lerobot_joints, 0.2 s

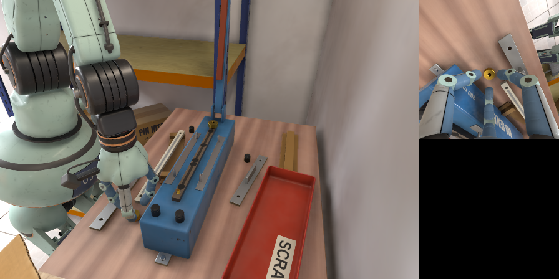R joints 27 11 130 10 30 -156, 295 -164 39, 0 0 -100, -51 86 0, 34, tips 0 -25 146, 21 13 146, -22 13 146. Torso joints 208. Base. Camera 570 -490 453, -28 79 -54, 94 33 1
{"j1.pos": 27.4, "j2.pos": 10.8, "j3.pos": 130.1, "j4.pos": 9.6, "j5.pos": 30.2, "j6.pos": -155.9, "grip.pos": 24, "thumb_x.pos": 0.0, "thumb_y.pos": -25.0, "thumb_z.pos": 146.5, "index_x.pos": 21.5, "index_y.pos": 12.8, "index_z.pos": 146.4, "middle_x.pos": -22.0, "middle_y.pos": 12.8, "middle_z.pos": 146.2, "t1.pos": 207.7, "forward.pos": 0.0, "left.pos": 0.0, "turn_left.pos": 0.0}

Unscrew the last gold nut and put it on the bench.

{"j1.pos": 27.9, "j2.pos": 5.1, "j3.pos": 128.4, "j4.pos": 8.0, "j5.pos": 37.5, "j6.pos": -148.8, "grip.pos": 24, "thumb_x.pos": 0.0, "thumb_y.pos": -25.2, "thumb_z.pos": 146.4, "index_x.pos": 21.6, "index_y.pos": 12.6, "index_z.pos": 146.3, "middle_x.pos": -22.5, "middle_y.pos": 13.3, "middle_z.pos": 146.3, "t1.pos": 207.7, "forward.pos": 0.0, "left.pos": 0.0, "turn_left.pos": 0.0}
